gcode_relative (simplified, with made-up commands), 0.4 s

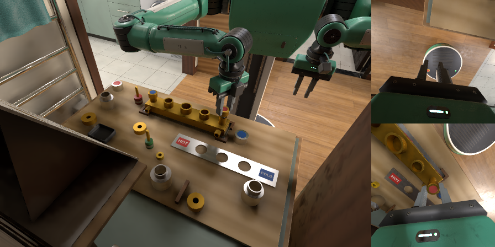R 531 -99 109, 0 0 -100, -76 65 0, 32. L 380 141 118, 0 0 -100, -16 -99 0, 26. Camera 1076 -76 560, -69 -19 -70, -27 96 1

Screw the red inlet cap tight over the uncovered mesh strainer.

T1 G91 G1 X1.2 Y0.2 Z-9.9 A-0.3 B-0.6 C0.0 S20.1
